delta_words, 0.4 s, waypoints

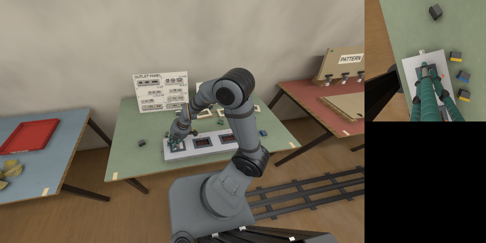R -64 674 358, -33 94 -6, -61 -17 78, 26. Base. Camera 761, 0 78 63, 100 0 0

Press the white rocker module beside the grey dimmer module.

R left 1 down 18
